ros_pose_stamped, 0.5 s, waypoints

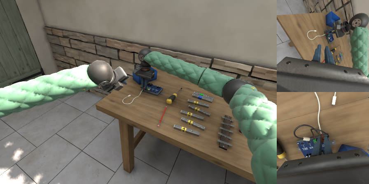R 924 -364 42, 0 1 -100, 78 63 1, 10. L 752 -178 198, 58 -50 -64, -9 -82 57, 13. Camera 144 -33 576, 77 -29 -57, -35 -94 0
right_pose: {position: {x: 0.9238, y: -0.3641, z: 0.0417}, orientation: {x: -0.433, y: -0.901, z: -0.005, w: 0.003}}
right_gripper: {position: 0.0098}
left_pose: {position: {x: 0.7521, y: -0.1776, z: 0.1975}, orientation: {x: 0.905, y: 0.052, z: 0.302, w: 0.296}}
left_gripper: {position: 0.0133}

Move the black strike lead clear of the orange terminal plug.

right_pose: {position: {x: 0.9249, y: -0.3645, z: 0.0348}, orientation: {x: -0.433, y: -0.901, z: -0.004, w: 0.001}}
right_gripper: {position: 0.0004}
left_pose: {position: {x: 0.7522, y: -0.1777, z: 0.1974}, orientation: {x: 0.905, y: 0.052, z: 0.302, w: 0.296}}
